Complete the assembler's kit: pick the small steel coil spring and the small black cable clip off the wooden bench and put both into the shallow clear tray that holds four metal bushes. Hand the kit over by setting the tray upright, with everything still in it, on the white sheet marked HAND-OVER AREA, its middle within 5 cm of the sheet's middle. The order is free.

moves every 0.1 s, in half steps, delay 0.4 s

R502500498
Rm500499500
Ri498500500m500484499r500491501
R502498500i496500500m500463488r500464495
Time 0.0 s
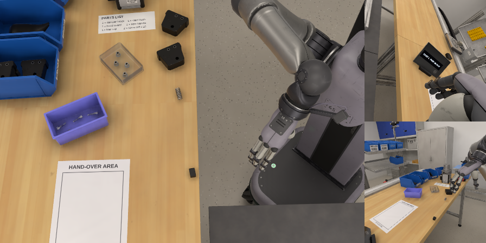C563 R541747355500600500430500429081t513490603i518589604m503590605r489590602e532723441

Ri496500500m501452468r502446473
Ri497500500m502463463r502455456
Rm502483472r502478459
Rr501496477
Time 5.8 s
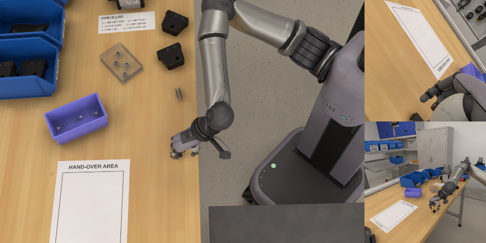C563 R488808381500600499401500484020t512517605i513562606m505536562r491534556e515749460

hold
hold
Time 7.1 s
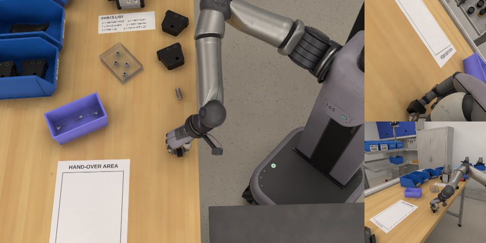C563 R485818386500600500401500485004t513527605i513551606m505536562r491534555e514754463

R502458500m500500497r500500498
R496430508i502489496m500500497r500500498e511492522
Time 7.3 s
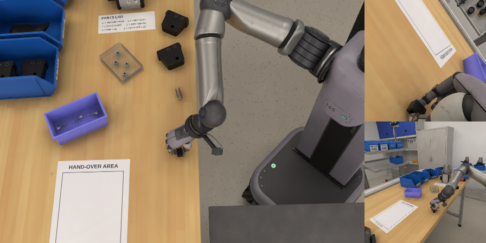C563 R485818386500600500401500485003t512528604i513550605m505536562r491534555e514754463

R489412524500502500500r500500498e515496536
R475416551500504500500e518516556
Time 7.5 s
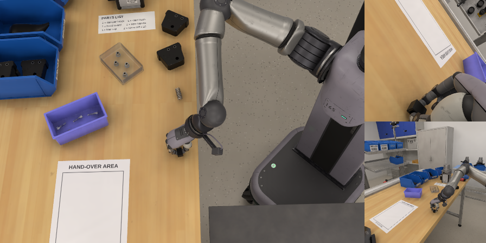C563 R485817386500600500401500485002t512528604i513549606m505537560r491534553e514754463

R462436581500506500500m500500497r500500498e520542573
R451464605502508500500
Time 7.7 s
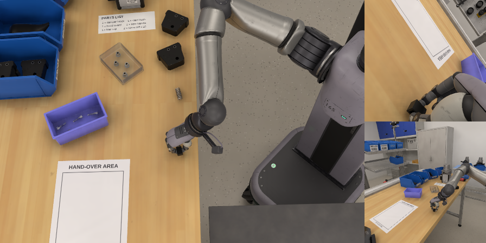C563 R485814386500600500401500485002t512528604i513549606m505537559r491534552e514753464

R443484618502510500500
R441494622502510500500m500500498r500501498
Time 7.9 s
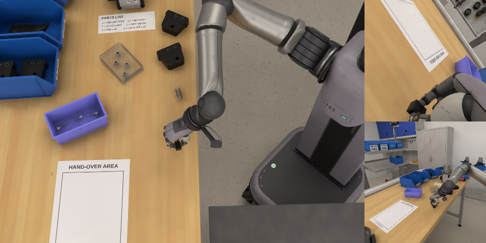C563 R483807388500600500401500485002t512528604i513549605m505537557r491534551e515753466

R439498622500510500500
R439500624502510500500
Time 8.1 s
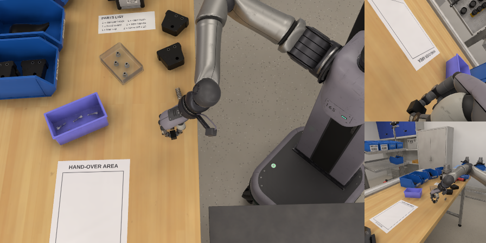C563 R480802395500600499401500487002t512528604i514549605m505537556r491534550e517755472

R439502624502510500500t502511496m500501499r500501499e533590543
R439502624502510500500e531568531
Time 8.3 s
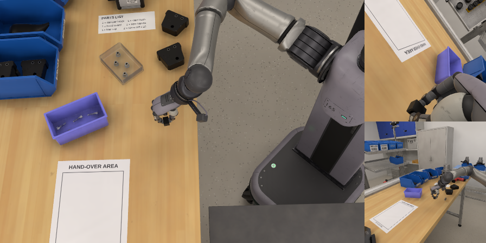C563 R473800408500600500400500490002t512528604i514549605m505537555r491534549e520766482

R439500626502510500500
R439498626502510502500
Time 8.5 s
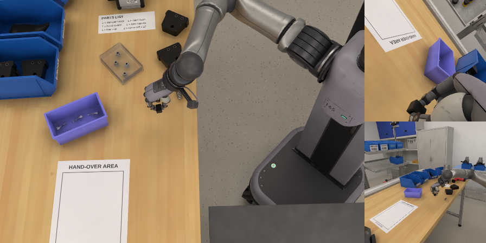C563 R469800415500600499400500492002t512528604i514549605m506537554r491535548e521771485

R439498624502510502500
R443500612500510502500
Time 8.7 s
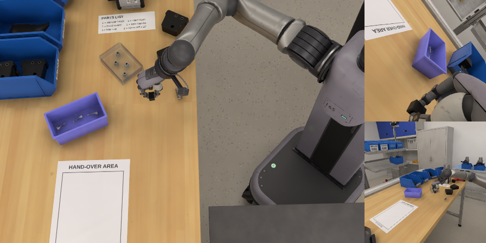C563 R463801428500600499400500496002t512528604i514549605m506538553r491536547e525782490

R453500593500508500500
R468498565
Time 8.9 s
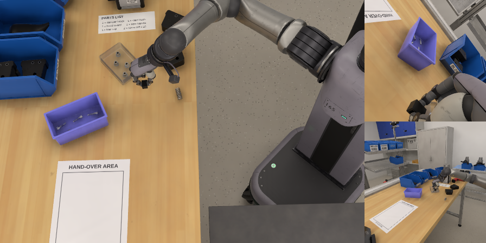C563 R457800439500600500400500498003t513528604i514549605m506538553r491536547e527786492

R483498536
hold
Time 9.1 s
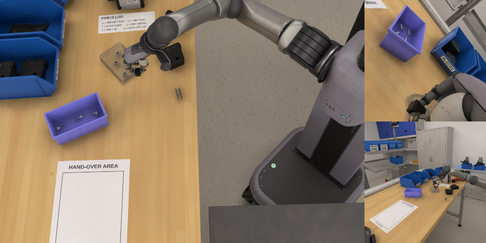C563 R452800449500600500400500501003t513528604i514549605m506538553r491536547e529788493

R500498502
hold
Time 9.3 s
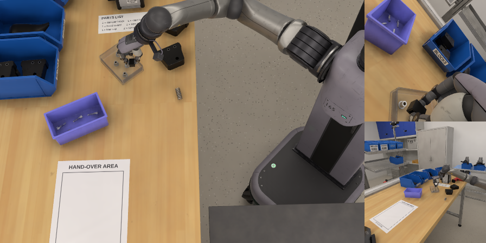C563 R449801454500600499400500503003t513528604i514549605m506538553r491536547e529788493

hold
R502526496
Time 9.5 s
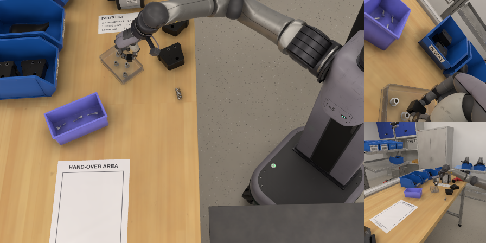C563 R448801457500600500400500503003t513528604i514549605m506538553r491536547e529789493

R500552496
R500570498
R500572498500502500500
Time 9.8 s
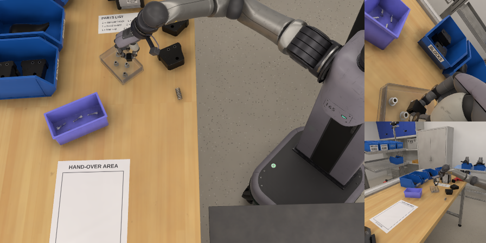C563 R448800457500600500400500503003t513528604i514549605m506538553r491536547e529789493

R502562498
R502548498
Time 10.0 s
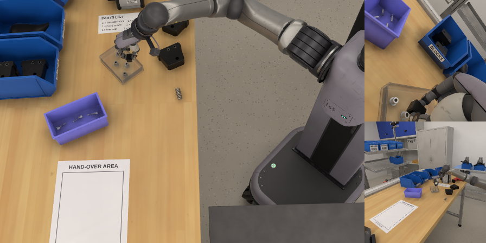C563 R448802457500600500400500503003t513528604i514549605m506538553r491536547e529789493

R502530498
hold
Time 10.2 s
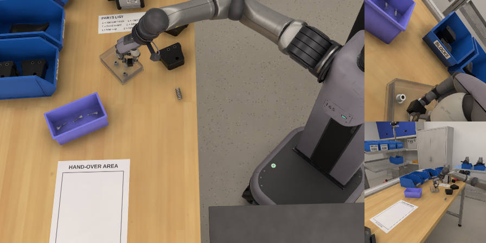C563 R448810457500600500400500503003t513528604i514549605m506538553r491536547e531792494

hold
hold
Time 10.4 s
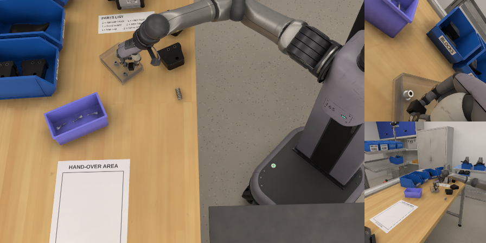C563 R448815457500600500400500504003t513528604i514549605m506538553r491536547e532794495

hold
R502500500t501506498i500495498
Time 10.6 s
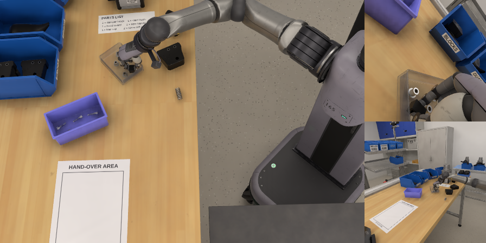C563 R448816457500600500400500504003t513528604i514549605m506538553r491536547e533794495

Rt500501500i500499500
Rt500498500i500501500
Rt500497500i500502500
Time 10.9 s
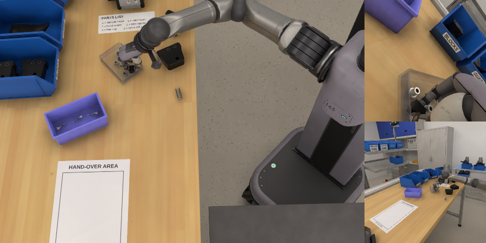C563 R448817457500600500400500504003t513528604i514549605m506538553r491536547e533794495

Rt500496500i500504500
Rt500495500i499507500m500500502r500499502
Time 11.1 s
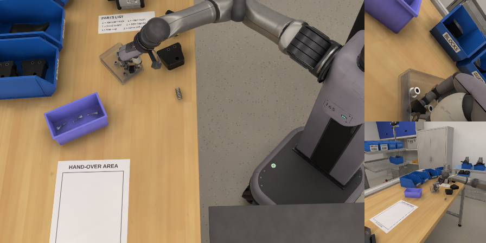C563 R448817457500600500400500504003t513528604i513549605m506538553r491536547e533794495

Rm500500503r500499504
R502494498m500499506r500498505
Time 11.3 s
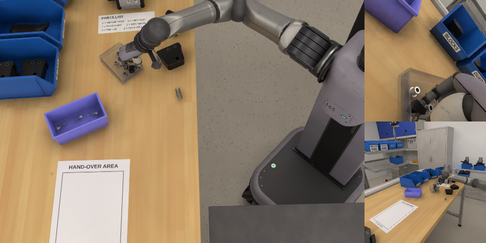C563 R448817457500600500400500504005t512526604i513550606m506538553r491536547e533794495

R502472498m500499503r500499505
R502446496m500498504r500499504
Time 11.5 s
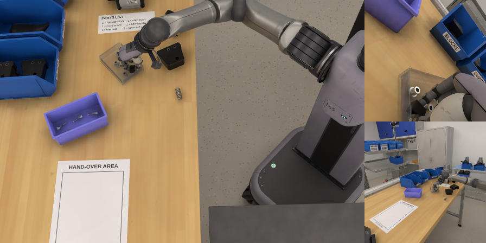C563 R448817457500600500400500504007t512525604i513551606m506538553r491536547e533794495

R512418490500496500500t500501500m500499503r500500503
R527408481500492500500
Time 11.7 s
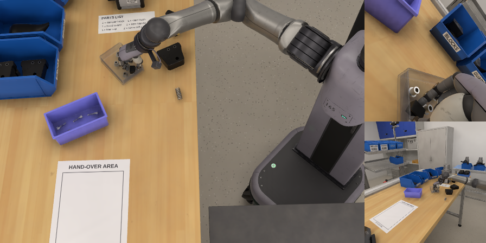C563 R448817457500600500400500504013t512522604i513556606m506538555r491535550e533794495

R559422462500486500500m500500502
R587450446502480500500
